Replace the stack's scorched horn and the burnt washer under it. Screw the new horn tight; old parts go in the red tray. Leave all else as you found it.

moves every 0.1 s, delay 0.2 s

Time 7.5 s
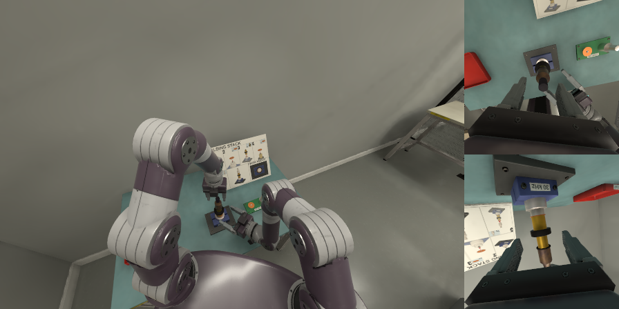C545 R490691336421525557441500419080e534609313 L481666343500600500600500495060e468550305

R497500502500500500490 L500504499500500500490
R493501506 L501510499
R487503511 L502518499
R482505514 L502524499
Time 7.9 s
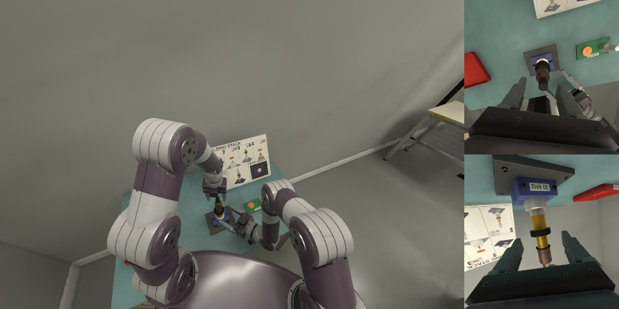C545 R489691337421525557441500419070e532610314 L481667343500600500600500495050e469551307

R480506515 L501527499
R480505513 L501525499
R485504509 L501518499
R490502506 L500513498
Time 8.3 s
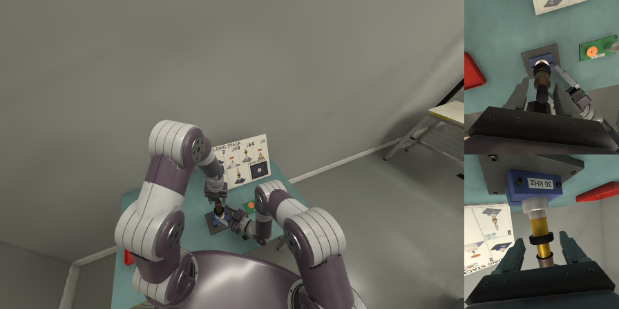C545 R481694343421524557442500419070e526612313 L482679343500600499600500495050e472558314

R495501503 L500506498
hold
hold
R501499499500500500460 L501499499500500500460
